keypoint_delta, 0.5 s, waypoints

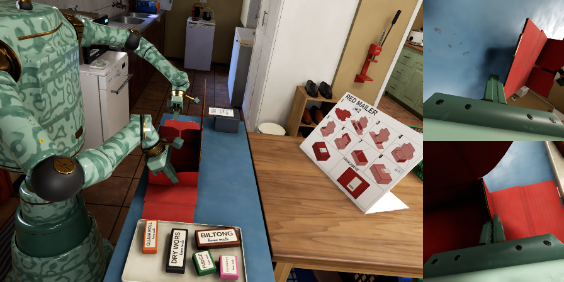R -52 582 751, 49 87 9, 1 10 -100, 3. L -93 601 1147, 0 77 -64, 1 -64 -77, 0. Base. Camera 628, 6 50 87, 99 -12 0

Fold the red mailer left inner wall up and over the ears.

R499504508501503483501500492 L500470489501496497501502504 B500500500
